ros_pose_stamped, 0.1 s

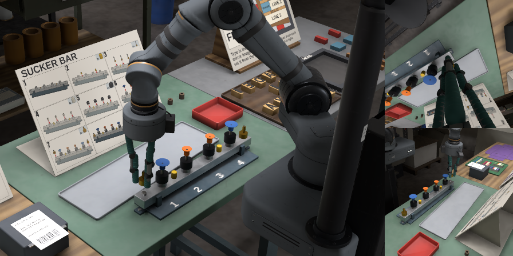R 441 174 99, 0 0 -100, -20 98 0, 24. Camera -468 1064 1046, 55 -64 -53, -74 -67 5
pose: {position: {x: 0.4413, y: 0.1743, z: 0.0990}, orientation: {x: 0.099, y: -0.995, z: 0.000, w: 0.001}}
gripper: {position: 0.0242}

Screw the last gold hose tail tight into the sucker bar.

pose: {position: {x: 0.4413, y: 0.1743, z: 0.0930}, orientation: {x: 0.099, y: -0.995, z: 0.000, w: 0.001}}
gripper: {position: 0.0154}
